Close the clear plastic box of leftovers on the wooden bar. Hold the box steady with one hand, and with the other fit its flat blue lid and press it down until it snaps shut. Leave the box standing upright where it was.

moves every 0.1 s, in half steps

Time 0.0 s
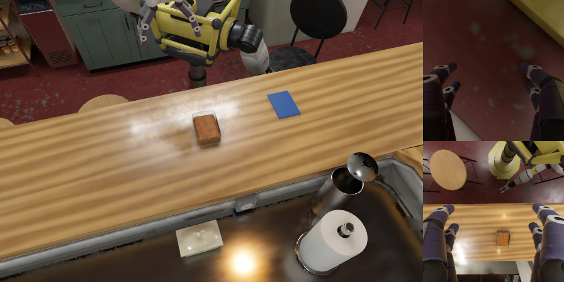C557 R457695518500600500596500528202t529383735i529616735m471616735r471384735e376657591 L508999529478593470556537574168t530584739i529390735m471390735r471594738e584876631

R500500497 Lt500507499i500501500m500501500r500483504
R500500503e505492509 Lt500518497r500513497
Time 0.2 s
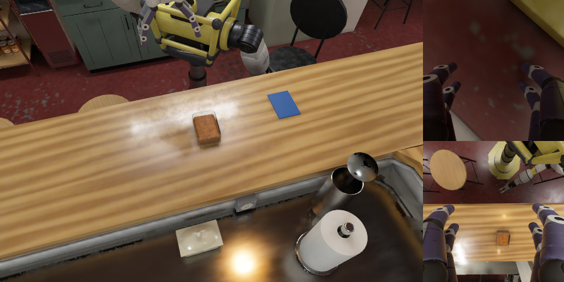C557 R457695518500600500596500528202t529383735i529616735m471616735r471384735e376657590 L509999530479593470556537575172t530588739i529391735m471391735r471588740e584876631

Re512478526 Lt500521496r500520496
Re520472535 Lt500517496r500518495
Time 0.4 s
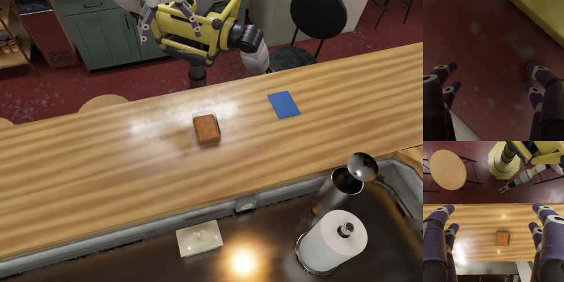C557 R457695518500600500596500528202t529383735i529616735m471616735r471384735e377655593 L509999530478593470556537575188t530604736i529391735m471391735r471603737e584875631

Re523470540
Re525472542
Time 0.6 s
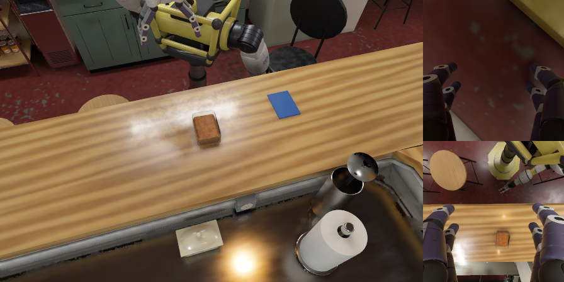C557 R457695518500600501596499528202t529383735i529616735m471616735r471384735e379652597 L509999530478593470556537574192t530608735i529391735m471391735r471608735e584876631

Re527472542
Re529474541
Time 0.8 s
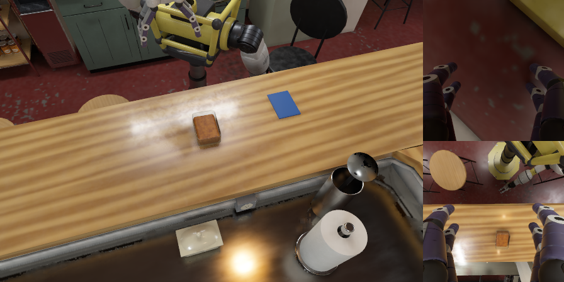C557 R457695518501600501596499528202t529383735i529616735m471616735r471384735e382649601 L509999530478593470556537574192t530608735i529391735m471391735r471609734e584876631

Rt500502500i500498500m500498500r500502500e531474540 Lt500496500i500502500m500502500r500497500
R508500501499492498500t500512500i500488500m500488500r500512500 L495496494500502497500t500486500i500512500m500512500r500487500
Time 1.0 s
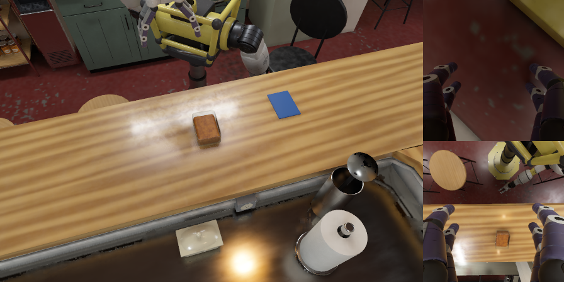C557 R457695518501600501596499529202t529385735i529615735m471615735r471385735e386646605 L509999530478593470556537574188t530606735i529392735m471392735r471606734e584876631

R523504500498482497500e504498505 L489490486499502496500
R537510499497466492500t500510500i500489500m500489500r500511500e495504494 L479482473498504491500i500511500m500511500r500488500
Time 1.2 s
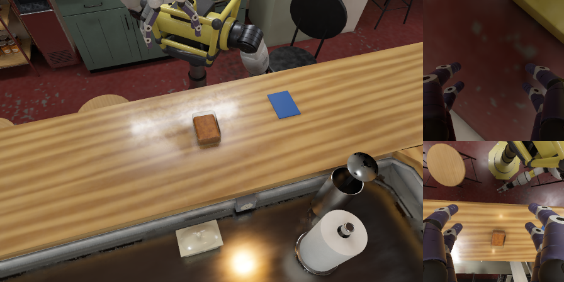C557 R461696518503600500592498538184t529395735i529605735m471605735r471395735e386646605 L507999528480593470558536574167t530595735i529402735m471402735r471596734e583876631

R552512502495450486500t500506500i500490500m500489500r500511500e484512482 L473472462500508487500t500497500i500511500m500511500r500488500
R561514501492438483500t500505500i500489500m500489500r500511500e472518474 L466462453499510483500t500498500i500511500m500511500r500488500
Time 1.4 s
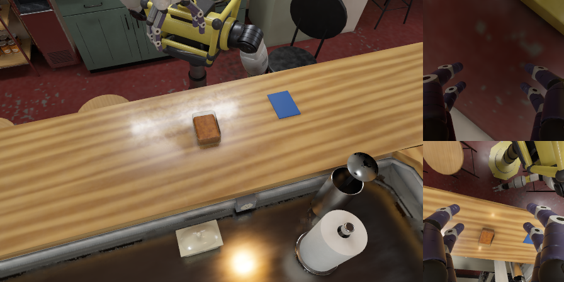C557 R467697518507600499582494557174t529399735i529599735m471598735r471402735e385647603 L504999524483594470562533571159t530594735i529409735m471409735r471589734e581877629

R564518498490428480500t500505500i500489500m500490500r500511500e463526463 L464454447498510478500t500495500i500511500m500511500r500488500
R566518500487422480500t500507500i500489500m500489500r500511500e457528460 L465448448499508476500t500492500i500511500m500511500r500488500
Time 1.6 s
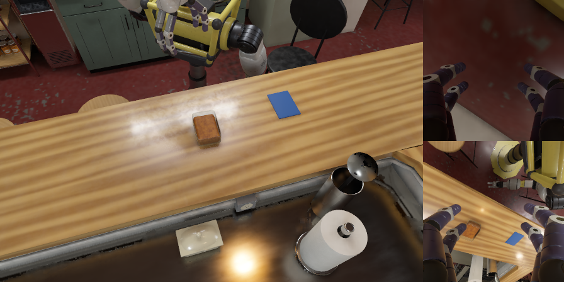C557 R475699518514599498561493579164t529402735i529592735m471592735r471408735e382650599 L501999518490595470567529568150t530591735i529415735m471415735r471582734e576879626

R560518499484424479500t500508500i500489500m500489500r500511500e454532460 L469446453499506476500t500491500i500511500m500511500r500494500
R557516499480424477500t500508500i500489500m500489500r500511500e450536458 L470444455496504475500t500491500i500504500m500504500r500495500
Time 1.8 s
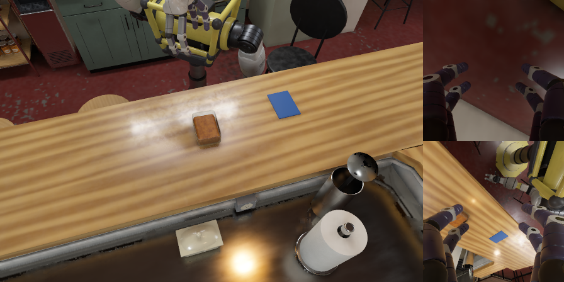C557 R482701518521598497535495594151t529408735i529585735m471585735r471416735e379653595 L498999513497595470571523566137t530585735i529422735m471422735r471577734e571881623

R553520500479424479500t500508500i500489500m500490500r500510500e449540456 L471442456495504474500t500491500i500504500m500504500
R550520499476426478500t500509500i500496500m500496500r500504500e449542456 L475438458495502474500t500492500i500503500m500503500
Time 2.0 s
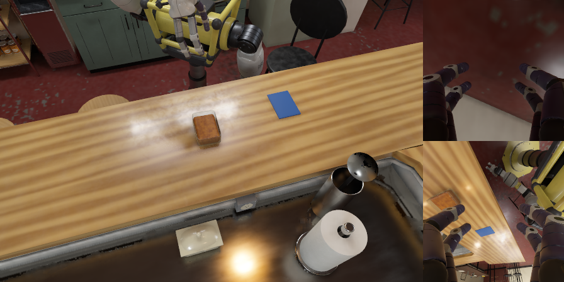C557 R488703518529596496506502600140t529413735i529578735m471579735r471422735e375657590 L496999509505595468574518564130t530579735i529423735m471423735r471576734e565882621

R553518500473428478500t500509500i500496500m500496500r500504500 L477434460493500475500t500499500i500510500m500510500r500491500
R550520499470428478500t500509500 L476430463490500475500i500501500m500501500r500499500
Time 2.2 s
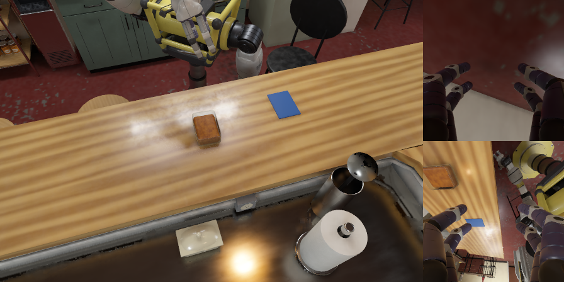C557 R494705518537593496478513597133t529419735i529577735m471578735r471423735e370662585 L494994505513593465576513564124t530578735i529428735m471428735r471572734e560883619

R547520499467430480500t500502500i500491500m500491500r500509500 L477430464489498476500t500496500i500507500m500507500r500493500
R547520499464430480500i500499500m500499500r500501500 L479426466487496477500t500496500i500497500m500497500r500504500
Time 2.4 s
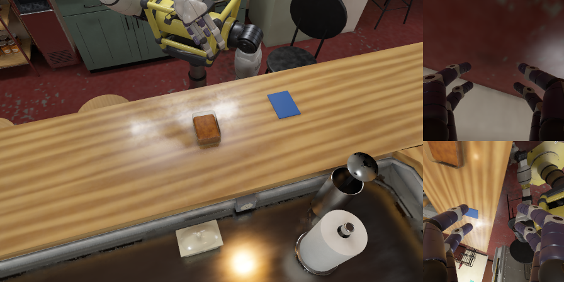C557 R499707518544590495454527584126t529421735i529573735m471573735r471427735e367668580 L492986501521590462577509563121t530576735i529429735m471429735r471570734e554883617

R548520501463432481500t500504500i500493500m500493500r500508500 L480422465487496477500t500497500r500503500
R547524499459432479500t500504500i500503500m500503500r500497500 L480418467484494477500
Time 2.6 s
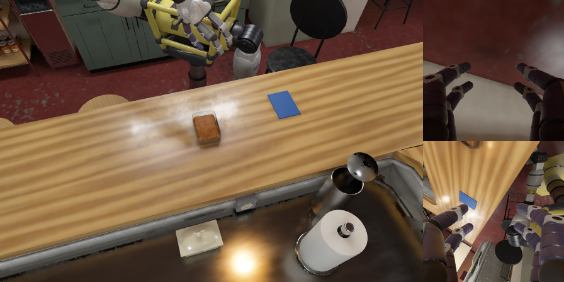C557 R505709518551586494436542564123t529423735i529572735m471572735r471429735e364674574 L490977497528586458577506564122t530575735i529427735m471427735r471574734e550883615

R549524498457434480500 L480416467481494479500
R547524499453436481500e473572455 L480412470480494480500
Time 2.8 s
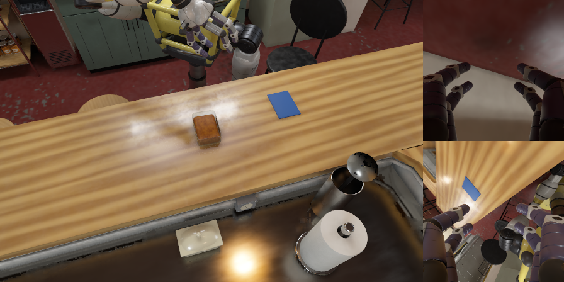C557 R511712518558582494426555538124t529424735i529574735m471575735r471426735e361682568 L488967494534581453576506565123t530575735i529426735m471426735r471574734e545884614

R549524498451440479500e474572457 L482412471477492480500
R548528501447440480500 L480406470474492482500i500499500m500499500
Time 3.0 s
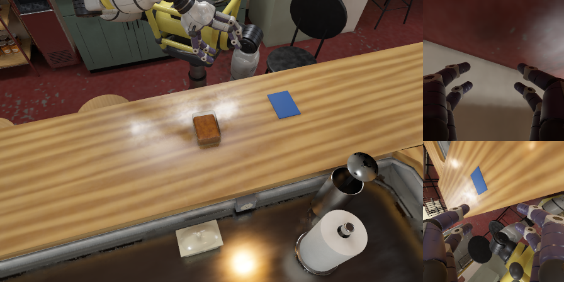C557 R516714518564576493424565508125t529424735i529575735m471575735r471425735e359689564 L487957490541575447575506566123t530575735i529426735m471426735r471574734e541884613

R546526497447444480500 L479408473472492484500
R553530500443444481500 L479402476471492485500
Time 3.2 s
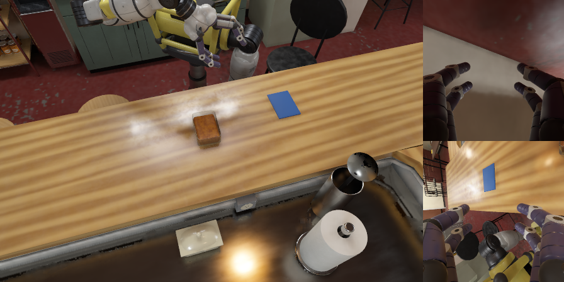C557 R522717518571570492430568477125t529424735i529575735m471575735r471425735e358698559 L485947487546567441573509567123t530575735i529426735m471426735r471574734e538883612

R552530498443448481500 L480402477470492488500e476500478
R553532497439450479500 L479398479467492490500e480502477
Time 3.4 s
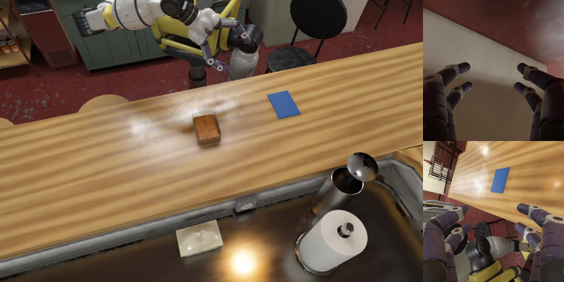C557 R528720517577564492442563448125t529424735i529575735m471575735r471425735e358707554 L483935485549558436572514568123t530575735i529426735m471425735r471574734e536883610

R555534496437452480500 L480400480464492490500e481502479
R559538498434456480500 L478398484463492491500e483500481
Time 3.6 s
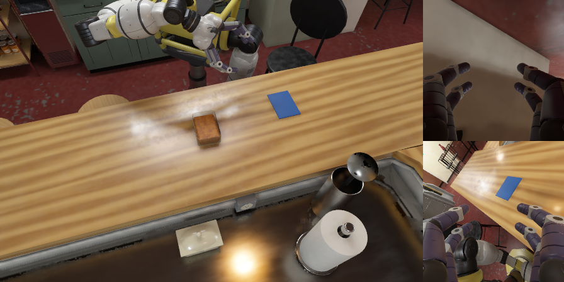C557 R534723517582557492458550424125t529424735i529575735m471575735r471425735e359717550 L481924483553549430571521568123t530575735i529426735m471425735r471574734e534884608

R564540498432460477500 L477396487462494494500e484500479
R569546497433466476500 L474394492462494497500e488500479
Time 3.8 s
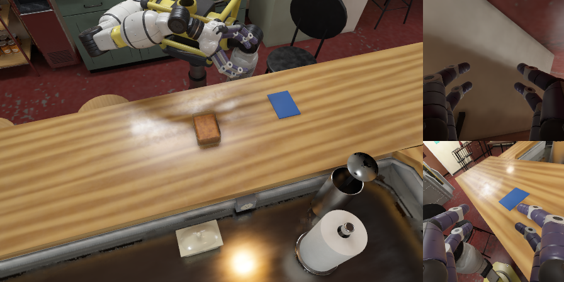C557 R542727517587548491474530408125t529424735i529575735m471575735r471425735e360728546 L478912481554539426570529566123t530575735i529425735m471425735r471574734e533883607

R570550496439472476500 L474396495459496499500
R576554497456482473500 L472392499457496500500
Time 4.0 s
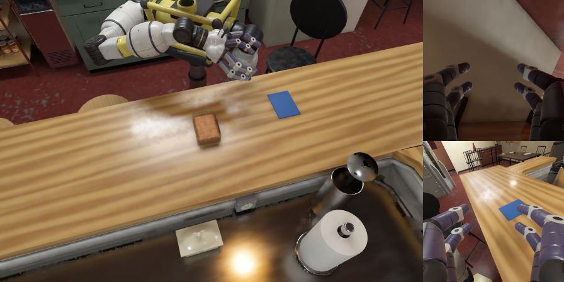C557 R550732516592538491486510402125t529424735i529575735m471575735r471425735e363739543 L476900481555528421568539562123t530575735i529425735m471425735r471574734e532883605

R578558496481494472500 L472394504457498503500
R576558494498502474500 L469394506455498504500
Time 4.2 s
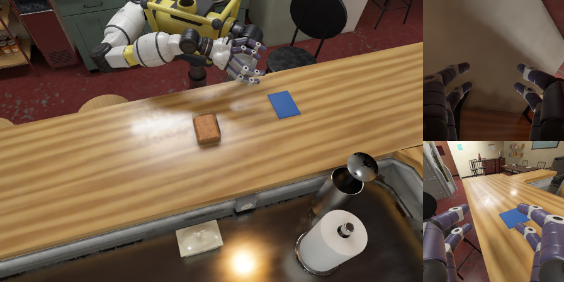C557 R559737516595529491488507401125t529424735i529575735m471575735r471425735e367749541 L472888481555517418567549555123t530575735i529425735m471425735r471574734e532884603

R578560496501502479500 L470394510455500507500
R568556496502502486500 L473404514459500506500
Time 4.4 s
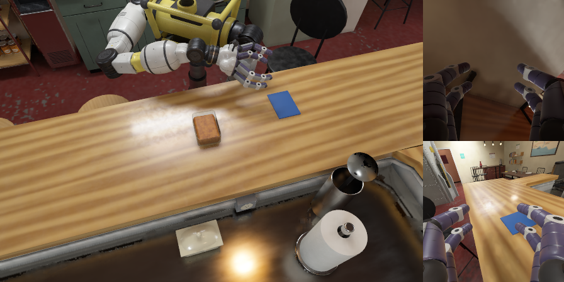C557 R567743515597523491489508401125t529424735i529575735m471575735r471425735e372757540 L469876483555506416565560547123t530575735i529425735m471425735r471574734e531884601

R555550496e536514495 L478418514464502505500
R540536497500502497500e523490497 L483434513469502506500
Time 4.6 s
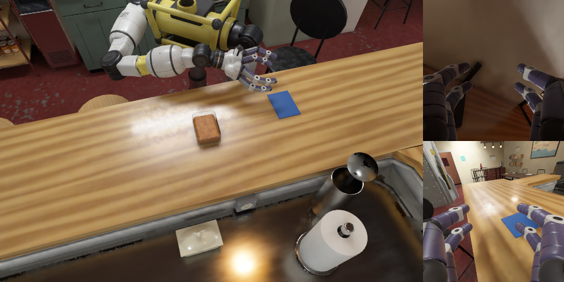C557 R573748515597521491489509401125t529424735i529575735m471575735r471425735e377760539 L467868484554498416564566539123t530575735i529425735m471425735r471574734e531884598

R525526496 L487452513476502506500e503502475
R513518497 L489466509484502502500e501506479
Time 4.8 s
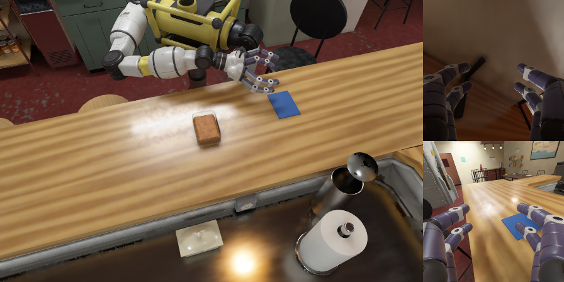C557 R575750515597520491489508401125t529424735i529575735m471575735r471425735e379759539 L465863486553493415562571534123t530575735i529425735m471425735r471574734e531883596

R508516497 L494484502490500500500e500508487
R506502498 L497488500e499500493
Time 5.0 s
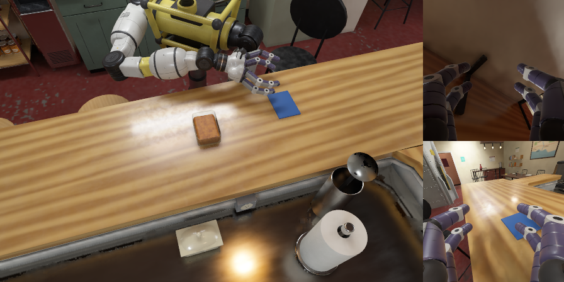C557 R576751515597520491489508401125t529424735i529575735m471575735r471425735e380760539 L465861486553491416562572531123t530575735i529425735m471425735r471574734e531884595

Le500500497
L500500500499500498500
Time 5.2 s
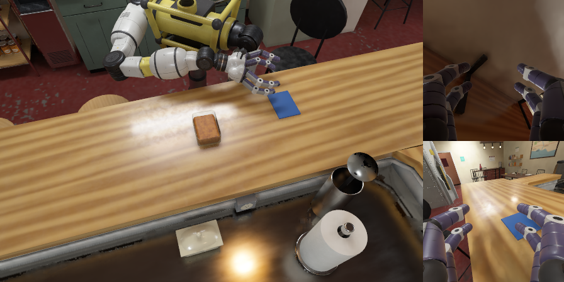C557 R576751515597520490488509401125t529424735i529575735m471575735r471425735e380760539 L465861486553491416562572531123t530575735i529425735m471425735r471574734e531884595

hold
hold
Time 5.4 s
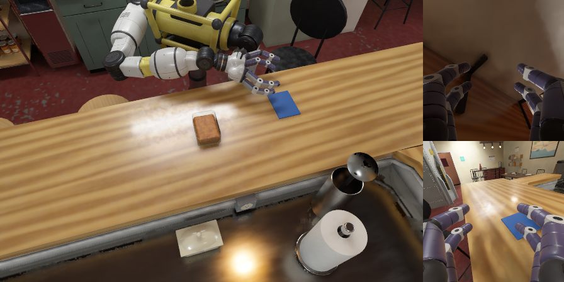C557 R576751515597521490488509401125t529424735i529575735m471575735r471425735e380760539 L465861486553490416563572531123t530575735i529425735m471425735r471574734e531884594

Re493478501
Re491460502
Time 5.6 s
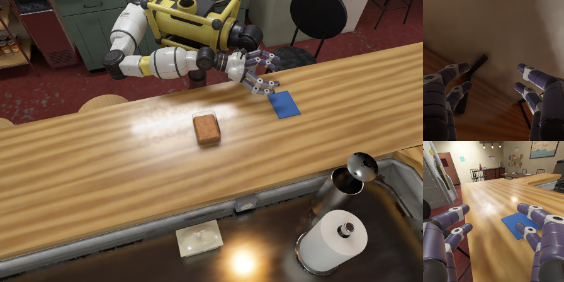C557 R576751515597521490488509401125t529424735i529575735m471575735r471425735e380758539 L465861486553490416563571531123t530575735i529425735m471425735r471574734e531885594

Re491458502
Re492454503 Le500494503
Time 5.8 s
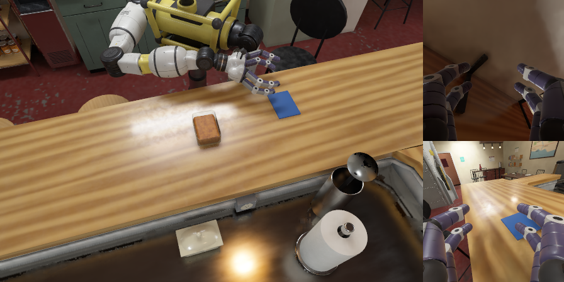C557 R576751515597520490488509401125t529424735i529575735m471575735r471425735e379754539 L465860486553490416563572531123t530575735i529425735m471425735r471574734e531883594

Re492456503
R508514494500500503500 L498496501498500501500
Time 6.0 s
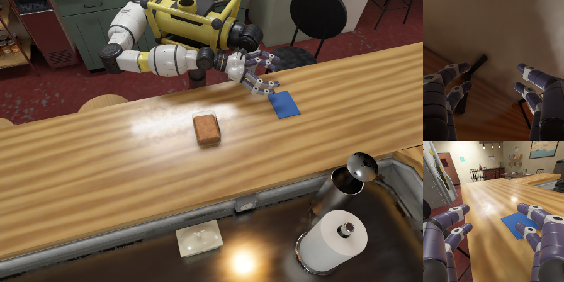C557 R576752514597520490488509401125t529424735i529575735m471575735r471425735e378749539 L465861486553490416563572531123t530575735i529425735m471425735r471574734e531884595

R517520487501500504500 L494484502494502505500
R519526488e517494499 L492478506489504506500
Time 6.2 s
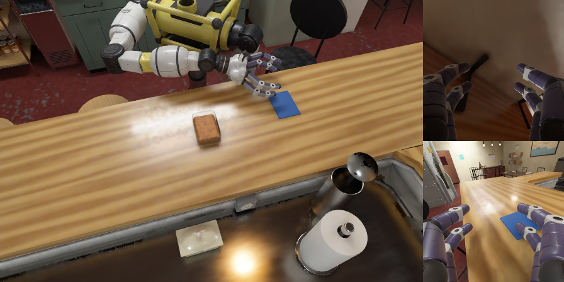C557 R579755513597522490488509401125t529424735i529575735m471575735r471425735e380749539 L464859486553489416561574528123t530575735i529425735m471425735r471574734e531883594

R509522493e508482501 L489466509486504508500
R502514499e501488502 L484456512482506509500e490496513
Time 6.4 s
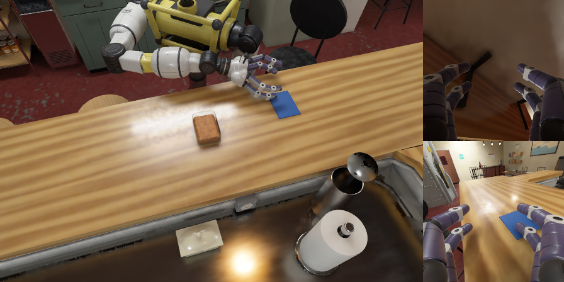C557 R579757512597522490488509401125t529424735i529575735m471575735r471425735e381748539 L463854487551485415559577523123t530575735i529425735m471425735r471574734e531885593

R500508500 L481446515477506513500e486490524
R492506499500500503500 L482450519477508513500e492496509
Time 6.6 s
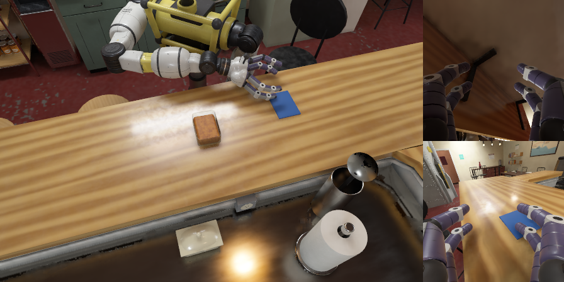C557 R579757513597522490488508401125t529424735i529575735m471576735r471425735e381748539 L461848489550481416555582515123t530575735i529425735m471425735r471574734e529883596

R480504497501498504500 L480448520475508514500
R463502498502494506500 L482448522475508514500
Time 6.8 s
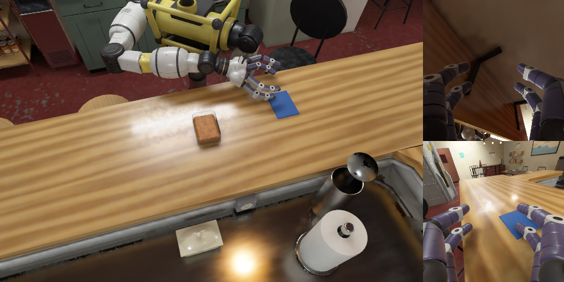C557 R577757513597524491489508401125t529424735i529575735m471575735r471425735e380748539 L458842492549477416551586506123t530575735i529425735m471425735r471574734e529883596

R443502498502492509500 L482450522476510511500
R420502498504488512500 L482450522476510511500
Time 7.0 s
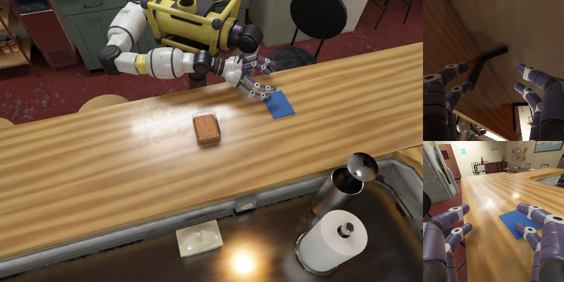C557 R569757513596527494492507401125t529424735i529575735m471575735r471425735e376752540 L456837494547472416546588496123t530575735i529425735m471425735r471574734e529884594

R406500499505484516500m500501500 L483450523477508513500
R399500500505482516500m500502499 L484452525475508514500
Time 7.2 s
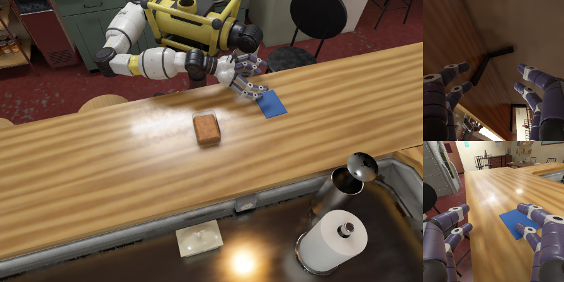C557 R559757513594533500497507400125t529424735i529575735m471575735r471425735e369756540 L454831497546468417541590487123t530575735i529425735m471425735r471574734e529884592

R396502499505482516500 L485452527475510514500
R396502499505482516500 L485452527477510513500
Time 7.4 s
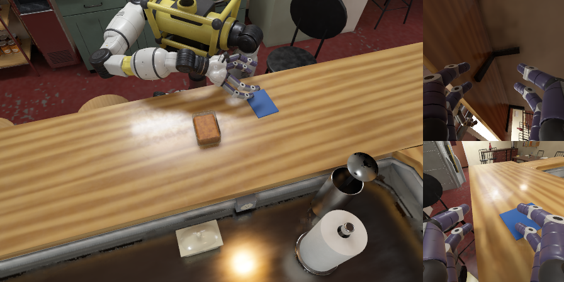C557 R547757513592538505502508400125t529424735i529575735m471576734r471425735e363759542 L453826500544463418535591478123t530575735i529425735m471425735r471574734e529884589

R395502498503482518500 L485452527478510514500
R396502499503482518500 L486454528477510516500
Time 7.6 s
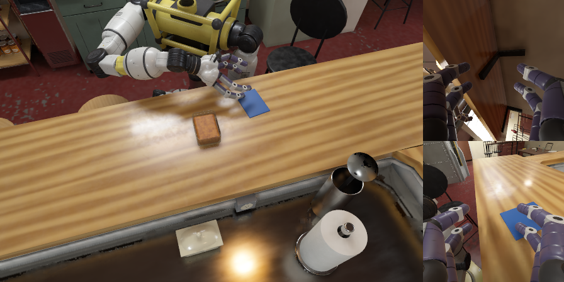C557 R536757513590543510508507401125t529424735i529575735m471576734r471425735e358760543 L451820503543460419528591470123t530575735i529425735m471425735r471574734e528883587

R396504499505482519500e463482511 L486456528477512516500
R403504499503484518500 L487460525480510513500
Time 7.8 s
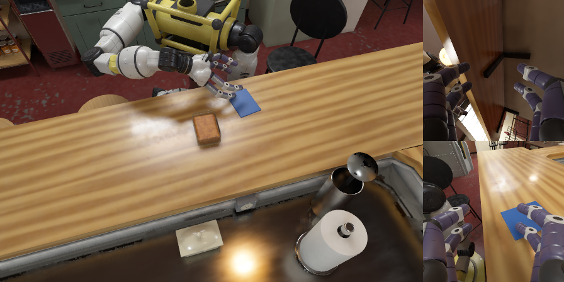C557 R525756513586548515513508401125t529424735i529575735m471577734r471425735e353758545 L449815506542456420521590461123t530575735i529425735m471425735r471574734e528884584

R417504501502486516500 L490466523483508511500
R433504501504488515500m500500501 L492472519486506508500
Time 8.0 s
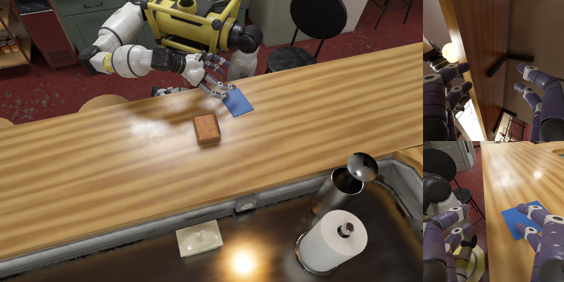C557 R516757514584552519518507402125t529424735i529575735m471577734r471425735e349757546 L448812509541453422516588456123t530575735i529425735m471425735r471574734e527884583

R447504500505490514500 L495480514489506506500
R466506498505494509500m500499501 L496488508492504503500
